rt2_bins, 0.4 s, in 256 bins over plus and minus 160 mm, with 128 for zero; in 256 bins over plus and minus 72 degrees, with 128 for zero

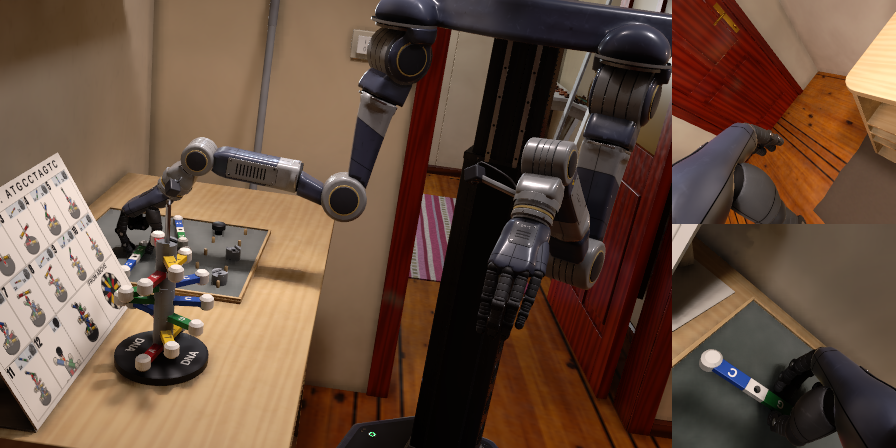R 313 -636 782, -1 1 -100, 37 -93 -1, 23, tips 15 28 125, 24 66 126, 6 66 125, -10 40 66, -21 39 60. L 472 125 951, 0 0 -100, -100 0 0, 96, tips 15 12 123, 21 -106 124, 4 -106 125, -13 -107 122, -28 -104 102. Base. Camera 1460 254 1417, -87 -35 -35, -41 90 12

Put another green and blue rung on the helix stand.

0 128 128 122 128 128 128 194 128 128 128 128 128 128 128 128 128 128 128 128 128 128 128 128 128 128 128 128 128 0 128 128 128 128 128 128 128 128 128 128 128 128 128 128 128 128 128 128
